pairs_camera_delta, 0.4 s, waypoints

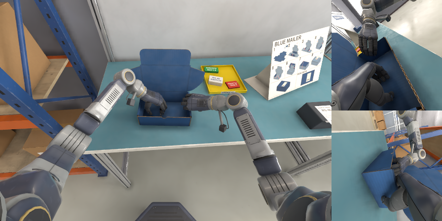R 115 -20 735, -20 0 98, -98 -5 -20, 5, tips 17 38 123, 21 57 124, 4 58 123, -13 59 121, -28 62 110. L -50 13 743, 1 66 75, -100 5 -3, 37, tips 14 -20 124, 21 -73 125, 4 -72 125, -13 -73 121, -27 -74 109. Base. Head 0 52. Camera 1508, 0 -62 -79

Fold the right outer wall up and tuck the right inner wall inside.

R: position x=-2 y=+5 z=+8 rotation rx=+0.0 ry=+2.9 rz=+0.3 grip=-5 thumb thumb_x=-1 thumb_y=+5 thumb_z=-1 index index_x=+0 index_y=-1 index_z=+0 middle middle_x=+0 middle_y=-2 middle_z=-1 ring ring_x=+0 ring_y=-3 ring_z=-1 little little_x=+1 little_y=-3 little_z=-1 | L: position x=-1 y=+8 z=+9 rotation rx=-0.8 ry=-0.7 rz=+0.3 grip=+4 thumb thumb_x=+2 thumb_y=-3 thumb_z=+0 index index_x=+0 index_y=+0 index_z=+0 middle middle_x=-2 middle_y=-15 middle_z=+4 ring ring_x=+0 ring_y=+0 ring_z=+0 little little_x=+0 little_y=+0 little_z=+0 | base forward=+0 left=+0 turn_left=+0.0
